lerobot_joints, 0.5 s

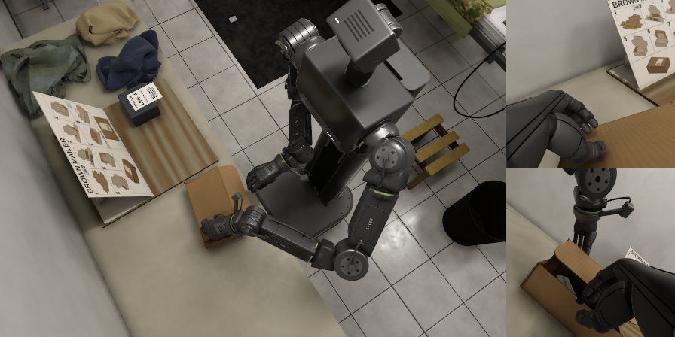R joints -14 6 -56 123 -61 -70 60, 345 21 942, 46 2 -89, 89 -9 46, 20, tips 12 23 105, 17 56 106, 3 55 105, -10 56 102, -23 56 92. L joints 45 36 -66 102 34 -50 70, 529 34 949, -4 -47 -88, -100 8 0, 19, tips 13 -24 105, 17 -56 105, 3 -56 106, -10 -56 102, -23 -58 92. Torso joints 827. Base. Camera 601 325 2189, -21 -28 -94, -85 53 3
{"right_j1.pos": -14.2, "right_j2.pos": 6.1, "right_j3.pos": -56.5, "right_j4.pos": 122.5, "right_j5.pos": -61.1, "right_j6.pos": -70.2, "right_j7.pos": 59.5, "right_grip.pos": 24, "right_thumb_x.pos": 12.4, "right_thumb_y.pos": 23.4, "right_thumb_z.pos": 104.6, "right_index_x.pos": 17.5, "right_index_y.pos": 55.7, "right_index_z.pos": 105.6, "right_middle_x.pos": 3.3, "right_middle_y.pos": 55.5, "right_middle_z.pos": 105.2, "right_ring_x.pos": -10.5, "right_ring_y.pos": 56.1, "right_ring_z.pos": 102.1, "right_little_x.pos": -22.9, "right_little_y.pos": 56.5, "right_little_z.pos": 92.0, "left_j1.pos": 44.9, "left_j2.pos": 36.0, "left_j3.pos": -66.3, "left_j4.pos": 102.4, "left_j5.pos": 34.4, "left_j6.pos": -50.0, "left_j7.pos": 70.2, "left_grip.pos": 24, "left_thumb_x.pos": 13.0, "left_thumb_y.pos": -23.9, "left_thumb_z.pos": 104.6, "left_index_x.pos": 17.4, "left_index_y.pos": -55.7, "left_index_z.pos": 105.3, "left_middle_x.pos": 3.2, "left_middle_y.pos": -56.0, "left_middle_z.pos": 105.7, "left_ring_x.pos": -10.5, "left_ring_y.pos": -56.3, "left_ring_z.pos": 102.1, "left_little_x.pos": -23.3, "left_little_y.pos": -58.1, "left_little_z.pos": 92.0, "t1.pos": 827.2, "forward.pos": 0.0, "left.pos": 0.0, "turn_left.pos": 0.0}

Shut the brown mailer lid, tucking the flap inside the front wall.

{"right_j1.pos": -13.6, "right_j2.pos": 5.1, "right_j3.pos": -55.8, "right_j4.pos": 120.6, "right_j5.pos": -61.5, "right_j6.pos": -70.3, "right_j7.pos": 60.5, "right_grip.pos": 24, "right_thumb_x.pos": 12.9, "right_thumb_y.pos": 23.4, "right_thumb_z.pos": 104.5, "right_index_x.pos": 17.8, "right_index_y.pos": 56.6, "right_index_z.pos": 105.6, "right_middle_x.pos": 3.3, "right_middle_y.pos": 56.0, "right_middle_z.pos": 105.3, "right_ring_x.pos": -10.5, "right_ring_y.pos": 56.3, "right_ring_z.pos": 102.0, "right_little_x.pos": -23.3, "right_little_y.pos": 57.4, "right_little_z.pos": 91.9, "left_j1.pos": 44.8, "left_j2.pos": 36.1, "left_j3.pos": -66.4, "left_j4.pos": 102.2, "left_j5.pos": 34.4, "left_j6.pos": -49.8, "left_j7.pos": 70.1, "left_grip.pos": 28, "left_thumb_x.pos": 11.9, "left_thumb_y.pos": -20.8, "left_thumb_z.pos": 104.7, "left_index_x.pos": 17.4, "left_index_y.pos": -55.9, "left_index_z.pos": 105.4, "left_middle_x.pos": 3.2, "left_middle_y.pos": -56.4, "left_middle_z.pos": 105.7, "left_ring_x.pos": -10.5, "left_ring_y.pos": -56.3, "left_ring_z.pos": 102.1, "left_little_x.pos": -23.2, "left_little_y.pos": -58.4, "left_little_z.pos": 91.9, "t1.pos": 827.0, "forward.pos": 0.0, "left.pos": -0.2, "turn_left.pos": 0.0}
